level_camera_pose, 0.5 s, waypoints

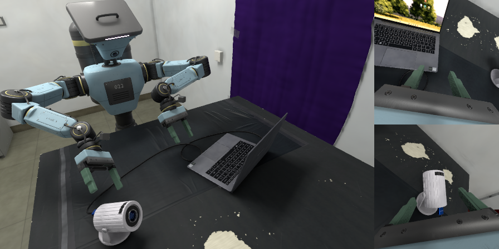R -277 496 457, 50 49 -72, -32 -67 -67, 104. L -42 499 707, 41 74 -53, -74 -7 -67, 60. Camera 634, -3 53 85, 100 6 0
R431624364550549428468433433104 L489625427541574447426493433060

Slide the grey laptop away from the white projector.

R428621368 L490625427541574447426493433060
